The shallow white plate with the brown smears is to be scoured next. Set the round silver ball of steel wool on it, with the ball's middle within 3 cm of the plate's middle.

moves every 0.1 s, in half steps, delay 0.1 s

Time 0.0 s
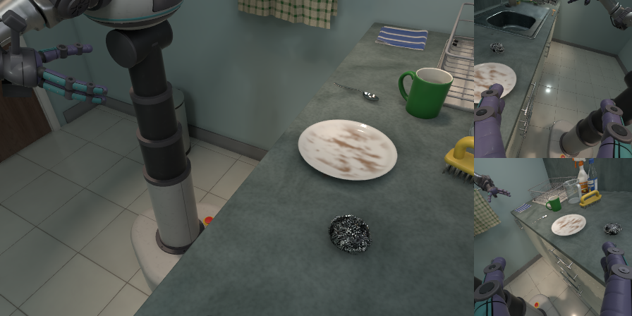C540 R454548361584531544539523411083t500450596i508549597m492549597e385555382 L533552469455542421411487544083t500550596i508451597m492451597e512497504

hold
R518504499499506502500
R545510497496516505500
R569516496494524508500
R585518494494530510500
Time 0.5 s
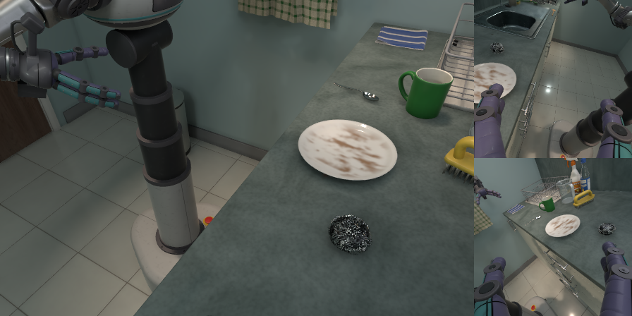C540 R462550360587535535529522407083t500450596i508549597m492549597e386552381 L533552469455542421411487544083t500550596i508451597m492451597e512497504

R594520492494534510500
R597522491491536511500
R597524491491536511500
R596522493493536512500
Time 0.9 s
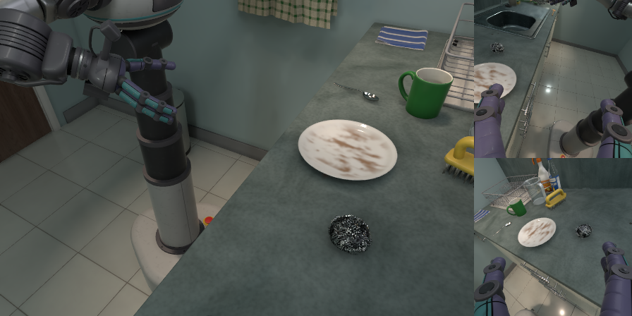C540 R483555357589545510502517402083t500450596i508549597m492549597e394541374 L533552469455542421411487544083t500550596i508451597m492451597e512497504

R596520493494536510500
R592520493492534510500
R590520492492532510500
R594520494492534510500e612466493
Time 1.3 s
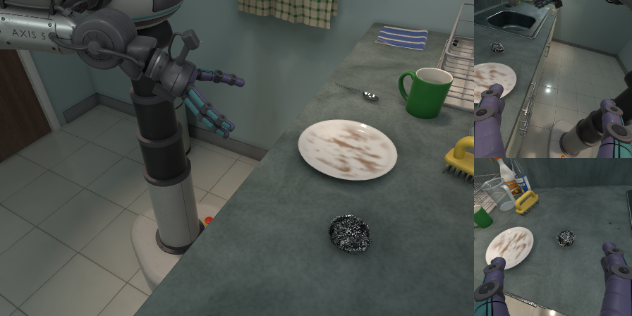C540 R503560355584552485476511403083t500450596i508549597m492549597e413527369 L533552469455542421411487544083t500550596i508451597m492451597e512497504

R598520494494536510500e619490500
R600520490494536510500
R593518491492534508500
R580516495492530508500
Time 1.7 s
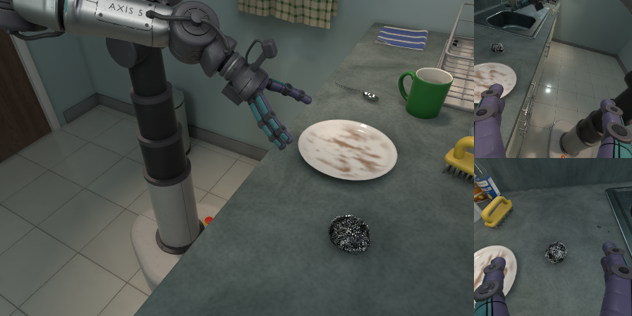C540 R524564353573556462452503412083t500450596i508549597m492549597e439526371 L533552469455542421411487544083t500550596i508451597m492451597e512497504

R557512498495522507500
R526504500
R504500500
hold
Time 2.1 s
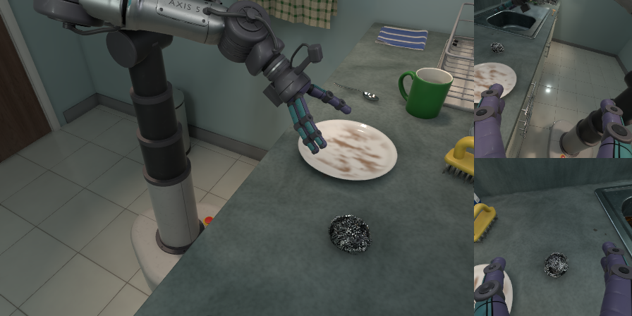C540 R532566353568558454444500417083t500450596i508549597m492549597e449526375 L533552469455542421411487544083t500550596i508451597m492451597e512497504

hold
R500502500 L499502502
R500510500e500512500 L499510502e500512500
R498524499e500526500 L500524500e500526500
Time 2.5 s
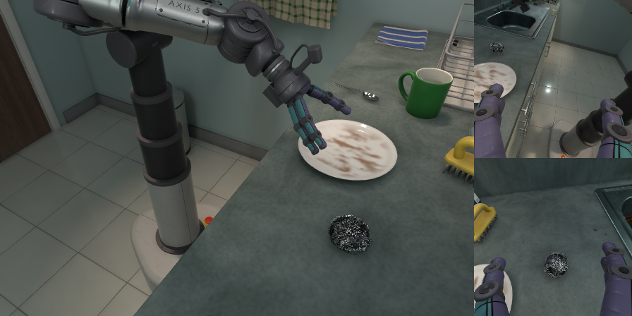C540 R532567353568557454444500417083t500450596i508549597m492549597e449527375 L533554469455542421411487544083t500550596i508451597m492451597e512498504

R498536499e500536500 L500536500e500538500
R500546500e500544500 L500546500e502544501
R499552502e503548499 L500552500e504548500
R499548502e500546500 L500548500e503544499
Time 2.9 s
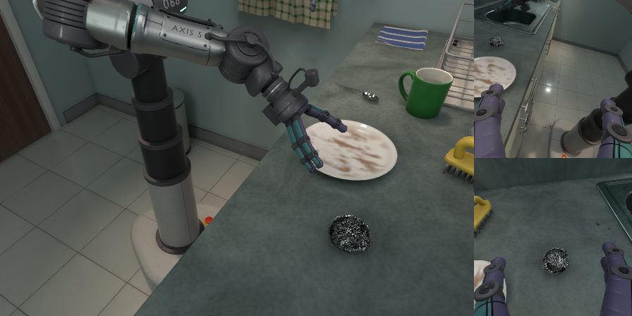C540 R532576353568558454444500417083t500450596i508549597m492549597e449534375 L533562469455542421411486544083t500550596i508451597m492451597e512504504

R500540500e500542500 L498540499e500540500
R500538500e500540500 L497538501e500540500
R500540500e500540500 L499540502e500540500
R500540500e500540500 L500540500e500540500
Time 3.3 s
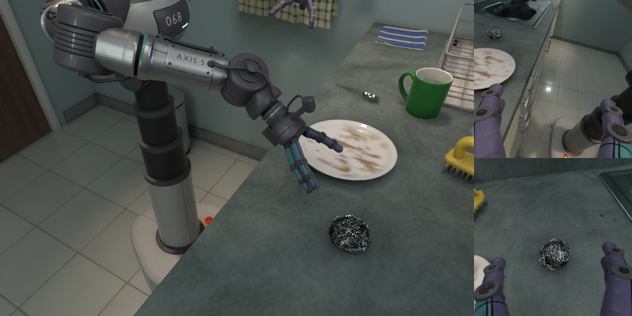C540 R532585353568557454444500417083t500450596i508549597m492549597e449543375 L533571469455542421411487544083t500550596i508451597m492451597e513514504

R500538500e500540500 L500538500e500540500
R497536501e498538499 L500536500e497540501
R497542501e500542500 L500542500e500542500
R500542500e500542500 L500542500e500542500
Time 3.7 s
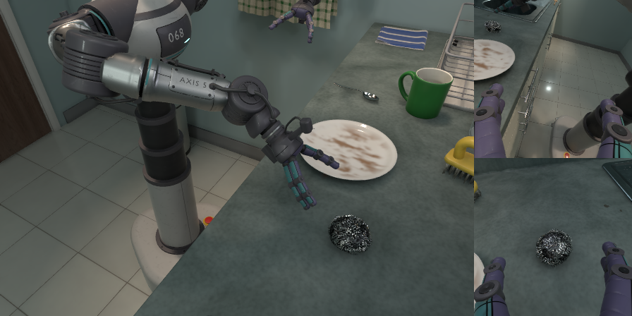C540 R532594353568558454444500417083t500450596i508549597m492549597e449552375 L533580469455542421411487544083t500550596i508451597m492451597e513522504

R500538500e500540500 L500538500e498540499
R500528500e497536501 L497528501e494536500
R500516500e497524501 L497516501e494522500
L500506500
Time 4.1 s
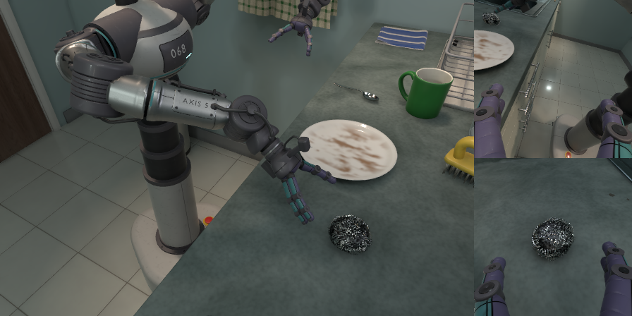C540 R532601353568558454444500417083t500450596i508549597m492549597e449561375 L533587469455542421411487544083t500550596i508451597m492451597e512531504

hold
hold
hold
hold
R515518489t500503500i500497500m500497500
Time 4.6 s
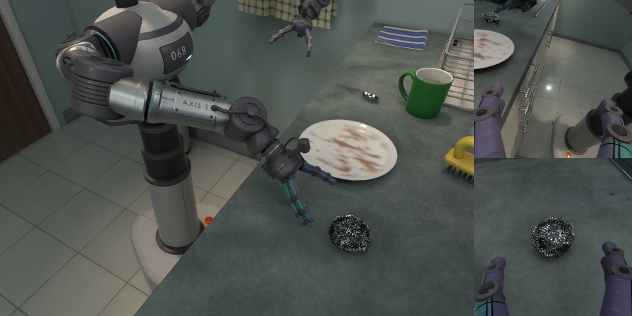C540 R532601353568557454444500417083t500450596i508549597m492549597e449562375 L533588469455542421411487544083t500550596i508451597m492451597e512532504

R533536477t500503501i500498501m500498501
R544546473t500507503i500495502m500495502
R544546473499500497500t500502500i500498500m500498500
R538536477t500501500i500499500m500499500
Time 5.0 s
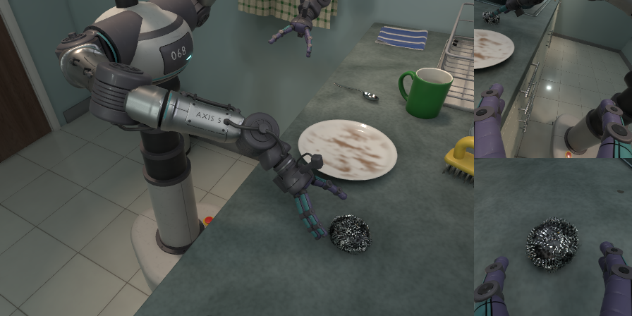C540 R539609348568558454444500417080t500455598i508546598m492546598e459570380 L533588469455542421411487544083t500550596i508451597m492451597e512532504

R527526483t500505501i500497501m500497501
R513514490t500498499i500502499m500502499
Rt500499499i500501499m500501499
Rt500502500i500498500m500498500
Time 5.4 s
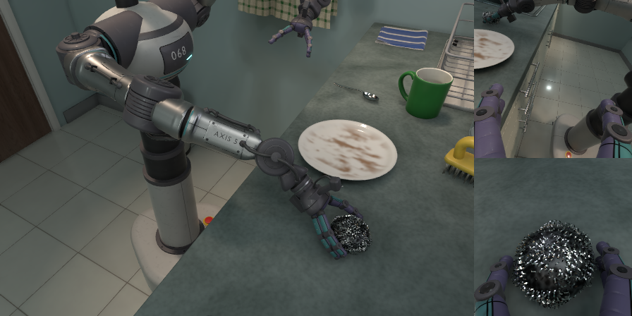C540 R544614345568557454444500417076t500457598i508544598m492544598e464576385 L533588469455542421411487544083t500550596i508451597m492451597e512532504

R500498500t500499499i500501499m500501499
Rt500502499i500498499m500498499
Rt500505499i500495499m500495499
Rt500509500i500491500m500491500
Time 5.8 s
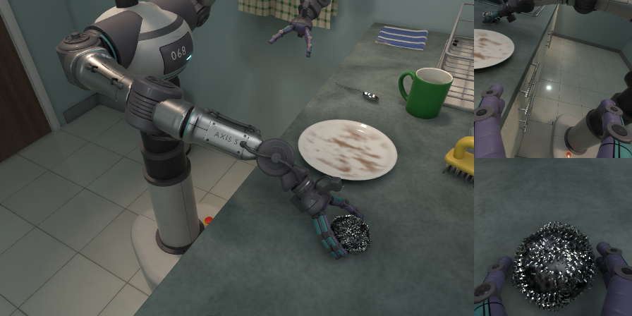C540 R544614345568557454444500417073t500458596i508542597m492542597e465576385 L533588469455542421411487544083t500550596i508451597m492451597e512532504

Rt500510500i500490500m500490500
Rt500508500i500489500m500489500
Rt500506500i500490500m500490500
Rt500505500i500495500m500495500
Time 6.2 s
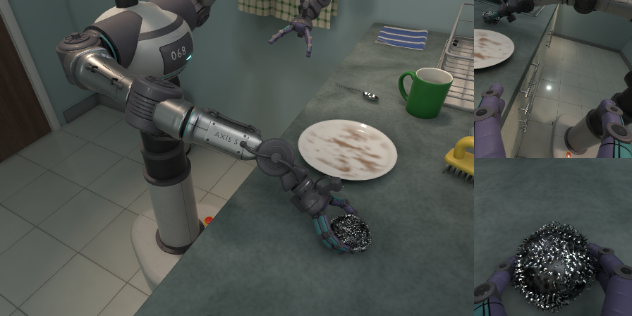C540 R544614345568557454444500417054t500466597i508532597m492531597e465576385 L533588469455542421411487544083t500550596i508451597m492451597e512532504

Rt500506500i500495500m500495500
Rt500499500i500497500m500497500
Rt500504500i500493500m500493500
Rt500506499i500492499m500492499
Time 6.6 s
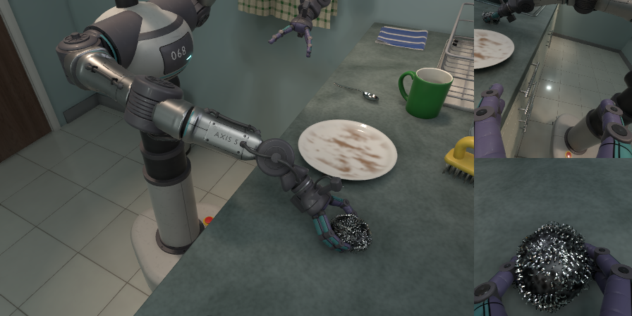C540 R544614345568557454444500417052t500466596i508530597m492529597e464576385 L533588469455542421411487544083t500550596i508451597m492451597e512532504

R499496502i500492499m500492499
R501476507500498500500t500508499i500493499m500493499
R503452514500496500500t500507500i500493500m500493500
R502438520501496503500t500507500i500493500
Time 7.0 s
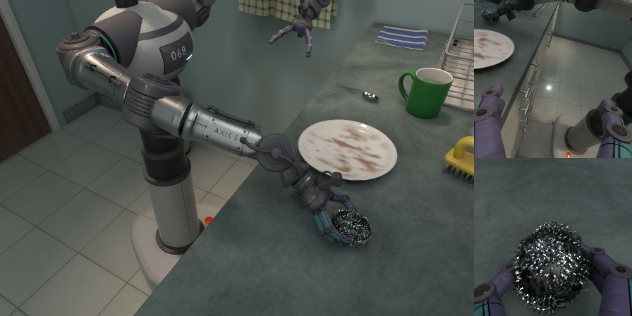C540 R544609347569557455445500416043t500470596i508525596m492524597e463572384 L533588469455542421411487544083t500550596i508451597m492451597e512532504

R502436520501496503500t500507500m500493500
R503458514m500495499
Rt500504500
Rt500503500i500496500
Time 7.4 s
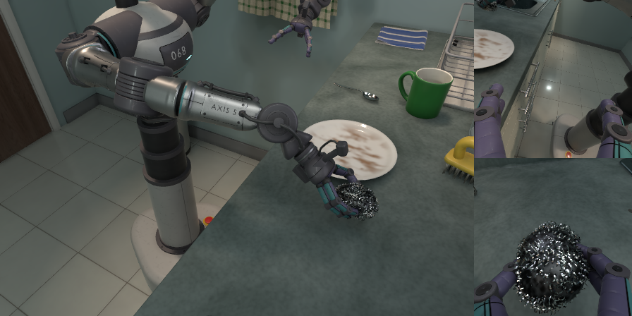C540 R545600350569558456447500415040t500471596i508523597m492522597e462566384 L533588469455542421411487544083t500550596i508451597m492451597e512532504

Rt500502500i500497500m500497500
R500500504500498500500t500502500m500498500
R505498530501494503500i500498500
R512498559502488505500t500503500m500498500
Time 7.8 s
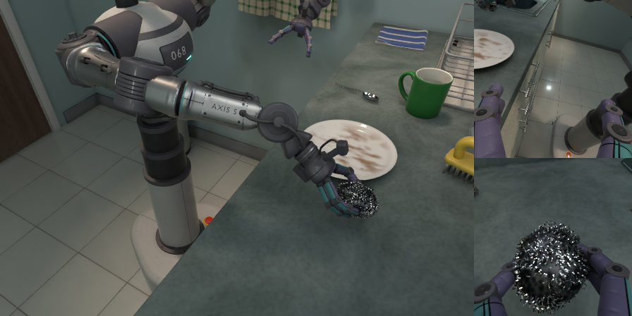C540 R545600352569559458448500414043t500469596i508524597m492523597e462566384 L533588469455542421411487544083t500550596i508451597m492451597e512532504

R518498586503482508500t500503500
R520500602504478510500e509486515
R521498609504476510500t500503500e516488520
R521498609504476510500e520490526
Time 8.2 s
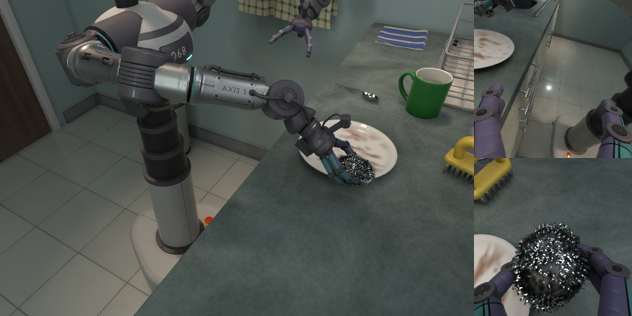C540 R550600373571564470462499408044t500468596i508524597m492524597e465562387 L533588469455542421411487544083t500550596i508451597m492451597e512532504

R521502611504476510500e524494530
R520508606504478510500e527502533
R518528586503482508500
R512548559502488505500
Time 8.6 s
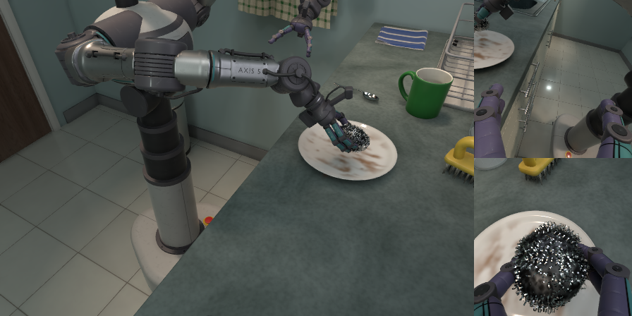C540 R554602393570570482476499403045t500468596i508524597m492524597e469562392 L533588469455542421411487544083t500550596i508451597m492451597e512532504

R506552533503494503500t500504500
R502542512
R499524502
hold
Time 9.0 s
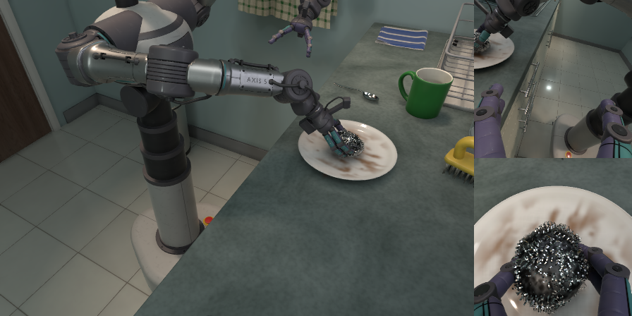C540 R555612399569571486480500402045t500468596i508524597m492524597e473567396 L533588469455542421411487544083t500550596i508451597m492451597e512532504

hold
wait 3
Rt500499501i500503501m500504501
Rt500489502i500515502m500516502
Rt500483500i500522500m500523500
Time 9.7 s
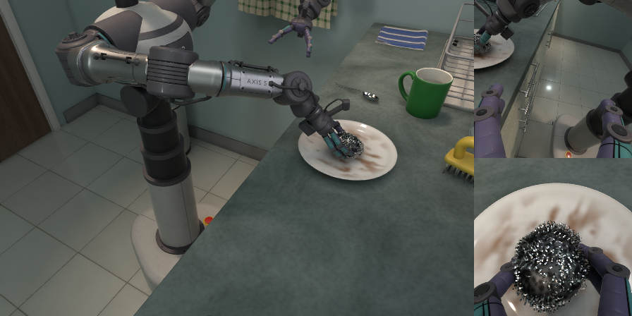C540 R555612399569571486480500402046t500467596i508526598m492525598e473567396 L533588469455542421411487544083t500550596i508451597m492451597e512532504

Ri500519498m500520498
Rt500491498i500512497
Rt500497499
hold
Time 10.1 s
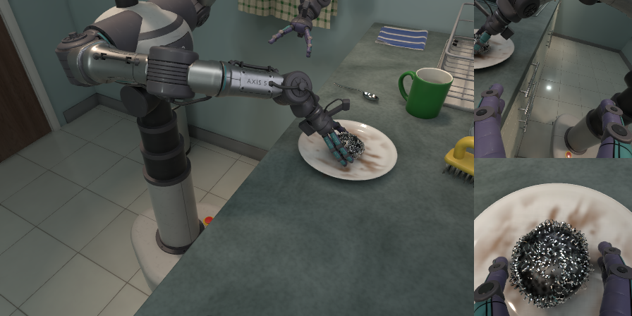C540 R555612399569571486480500402083t500451596i508548597m492548597e473567396 L533588469455542421411487544083t500550596i508451597m492451597e512532504

R498496499i500501500
R486474503
R472446505
R458424508
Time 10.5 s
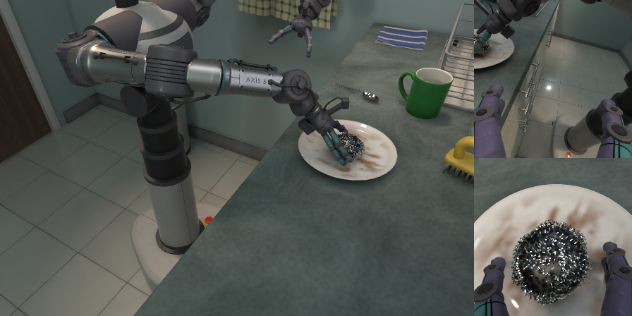C540 R553608399569571486480500402083t500450596i508550597m492549597e470562394 L533588469455542421411487544083t500550596i508451597m492451597e512532504

R450412510e455438472
R452414510e455446477
R459424509e461456484
R476454505
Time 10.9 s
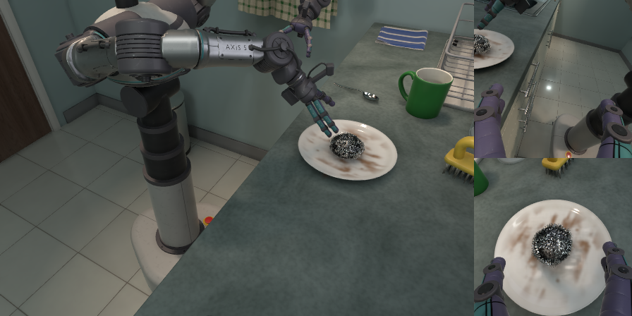C540 R543590401569571486480500402083t500450596i508549597m492549597e461550389 L533588469455542421411487544083t500550596i508451597m492451597e512532504

R490484502
hold
R500500500
hold
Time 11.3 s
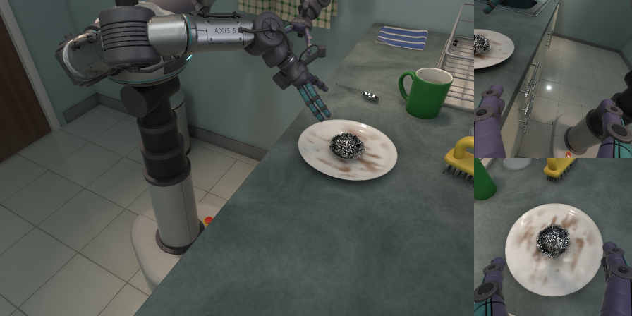C540 R541586402569571486480500402083t500450596i508549597m492549597e460549389 L533588469455542421411487544083t500550596i508451597m492451597e512532504

hold
hold
hold
hold
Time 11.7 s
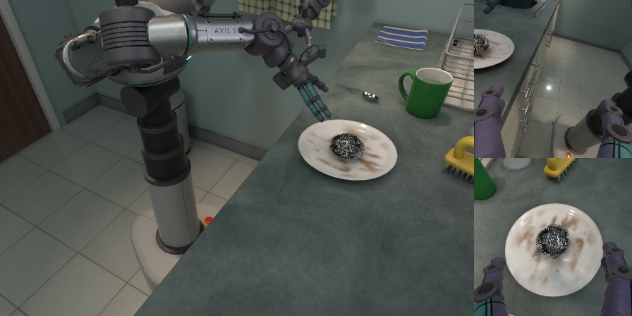C540 R541587402569571486480500402083t500450596i508549597m492549597e460549389 L533588469455542421411487544083t500550596i508451597m492451597e512532504

hold
hold
hold
hold
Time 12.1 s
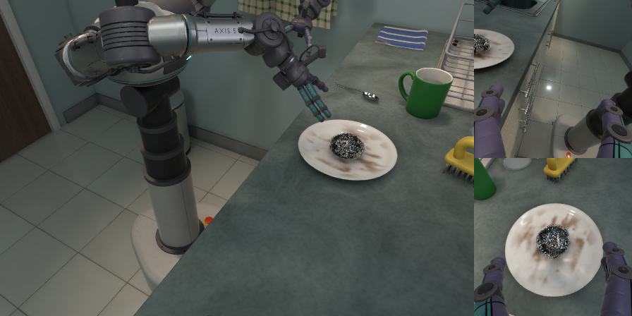C540 R541587402569571486480500402083t500450596i508549597m492549597e460549389 L533588469455542421411487544083t500550596i508451597m492451597e512532504

done
